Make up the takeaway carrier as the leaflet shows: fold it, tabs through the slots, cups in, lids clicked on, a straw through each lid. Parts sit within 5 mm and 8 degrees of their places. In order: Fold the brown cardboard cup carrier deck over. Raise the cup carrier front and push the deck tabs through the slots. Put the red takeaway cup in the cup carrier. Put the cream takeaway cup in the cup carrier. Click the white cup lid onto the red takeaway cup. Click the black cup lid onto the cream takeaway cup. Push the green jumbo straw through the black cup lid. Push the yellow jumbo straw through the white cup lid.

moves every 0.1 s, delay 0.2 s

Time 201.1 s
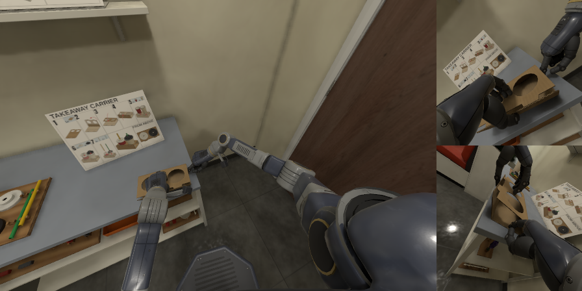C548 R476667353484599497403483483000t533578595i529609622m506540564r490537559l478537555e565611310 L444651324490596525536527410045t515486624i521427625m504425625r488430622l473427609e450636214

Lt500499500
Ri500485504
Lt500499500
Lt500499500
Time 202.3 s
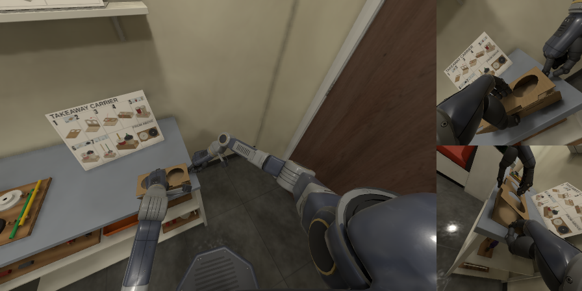C548 R476668353484599497403483483000t533578595i529610621m506540564r490537559l478537555e565611310 L443650327489596527535529411052t514489624i521422625m504422625r488421622l473419609e449637216

Lt501495500r500501500
Lt501493499i500502500m500501500r500506500l500505500
Lt501489499i500505500m500503500
Lt501485499i500506500m500504500
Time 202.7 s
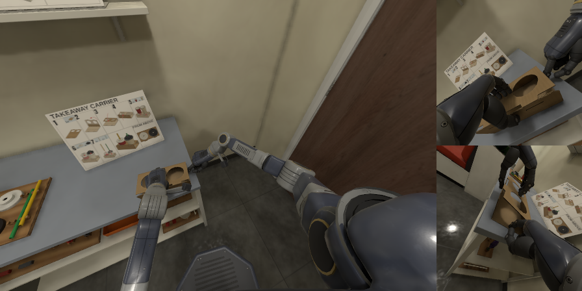C548 R476668353484599497403483483000t533578595i529610621m506540564r490537559l478537555e564611311 L443650327489596527535529411052t515488624i521422625m504421625r488422622l473420609e449637217

L499503502497500499500t501488499i500504500m500503500
L498504504495500498500t501491499i500502500r500501500l500502500
L498506505494500497500t501494500i500501500
Ri501486504 L498507504494500498500t501495500i501500500m500501500
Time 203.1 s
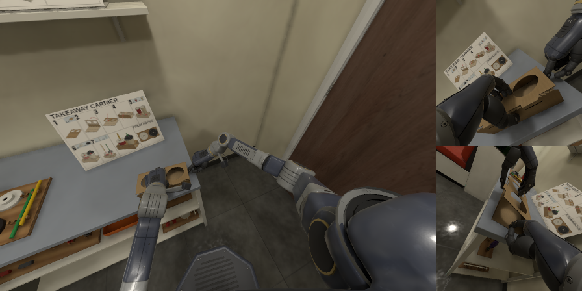C548 R476668353484599497403484483000t533578595i528610621m506540564r490537559l478537555e564611311 L442649328489596525535527411048t515487624i521425625m504422625r488426622l473424609e448637220

L499508503494500498500t501495499i500499500
Lt500495499
L499509501495500498500t500496500
Ri502486504 L499509500494500498500i500499501
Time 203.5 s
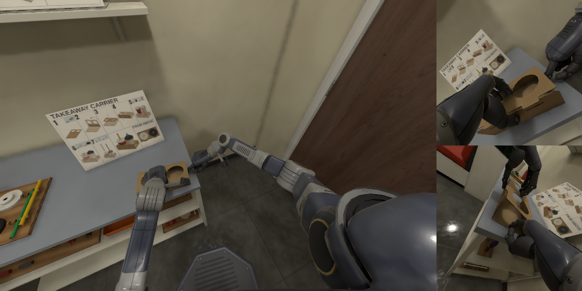C548 R476668353484599497403484483000t533578595i528610621m506540564r490537559l478537555e564611311 L442649330491597522536524410050t515489624i521425625m504422625r488427622l473425609e446638224

L499510500i500498501m500500501
L500511500494500499500i500499501
L500511500494500498500t501494499
L499512500494500498500m500501500
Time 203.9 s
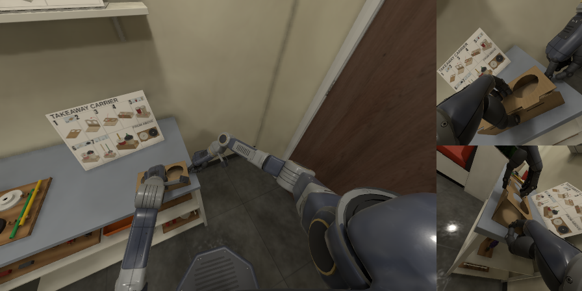C548 R476668353484599497403484483000t533578595i529610621m506540564r490537559l478537555e564611311 L442649330492598519536521409051t515489625i521424625m504422625r488427622l473425609e445638227

L499513500493500498500
L499513500493499498500t500496500
Ri502485504 L499514500493499498500
L500514500493500498500
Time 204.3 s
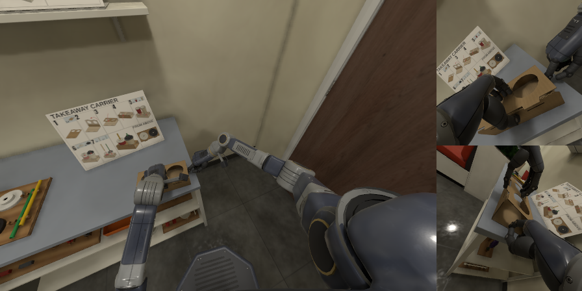C548 R476668353484599497403484483000t533578595i529610621m506540564r490537559l478537555e564611311 L442649331493598516536518409051t515488624i521424625m504421625r488427622l473425609e444638229

L500515499492500498500t501495500
L500515499492500498500t501494500
hold
L500516498
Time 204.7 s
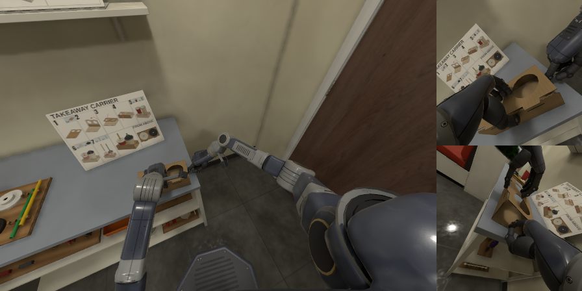C548 R476668353484599497403484483000t533578595i529610621m506540564r490537559l478537555e564611311 L441648331494599513536515408051t515489624i520424625m504421625r488427622l473425609e443638232

hold
Lt500494499i500501500
Lt501490499i500503500m500503500
Ri502485503 Lt501484498i500506500m500505500
L500515499t501480498i500508500m501506500
hold
Ri501484504 L499515499t501481497
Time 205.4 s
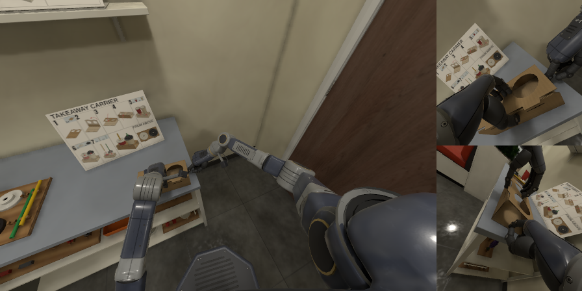C548 R476668353484599497403484483000t533578595i529610621m506540564r490537559l478537555e564611311 L441648331494599513536515408050t515487624i520423625m504421624r488427622l473425609e443638232

Ri502485504 L500515499
L500515499
L500515499
Ri501485505
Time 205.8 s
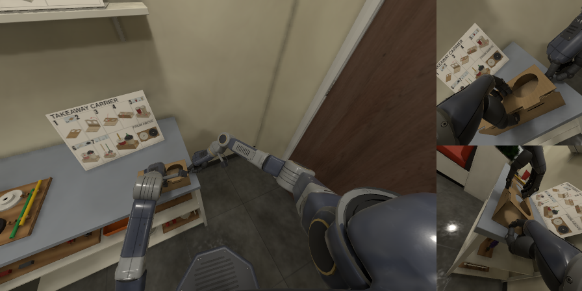C548 R476668353484599497403484483000t533578595i529610621m506540564r490537559l478537555e564611311 L441648332494599513536514408050t515486624i521422625m504420625r488427622l473425609e443638233

hold
Ri501484505
hold
L501515496
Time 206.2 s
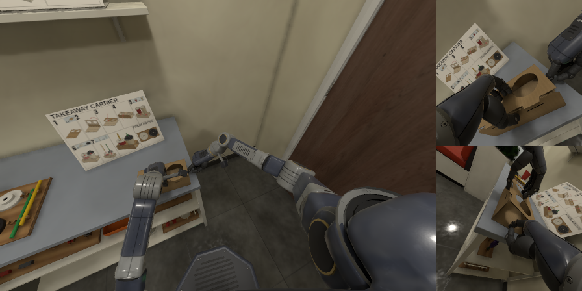C548 R476668353484599497403484483000t533578595i529610621m506540564r490537559l478537555e564611311 L441648332494599513536515408050t515486624i521422625m504419625r488427622l473425609e443638233

L501515494
L502515494
L501515494
L501515495
hold
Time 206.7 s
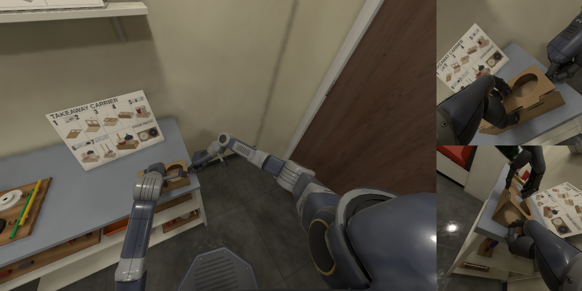C548 R476668353484599497403484483000t533578595i529610621m506540564r490537559l478537555e564611311 L441648331494599514536515408050t515485624i521422625m504419625r488427622l473425609e443638231

hold
hold
L500514498t502479496i500511498m500508499
L500514499t502478496i500512498m500509499
Lt502477496r500501500
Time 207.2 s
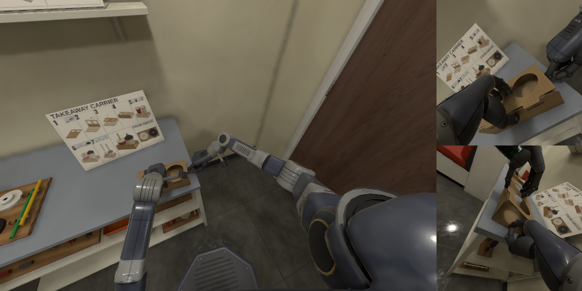C548 R476668353484599497403484483000t533578595i529610622m506540564r490537559l478537555e564611311 L442648331494599513536515408049t515485624i521422625m504419625r488427622l473425609e443638231

Ri501485504 L500514499i500512499
L500514499
L500514499
hold
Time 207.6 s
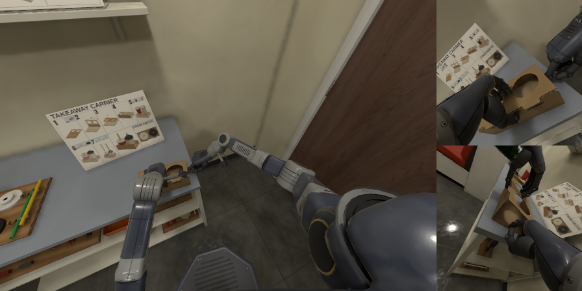C548 R476668353484599497403484483000t533578595i529610621m506540564r490537559l478537555e564611311 L441648331494599513536514408048t515485624i521423625m504420625r488428622l473425609e443638232

hold
Lt502476495i500513498m500509499
Lt502474494i500514498
L500513498m500510499
L500513499t502474494
hold
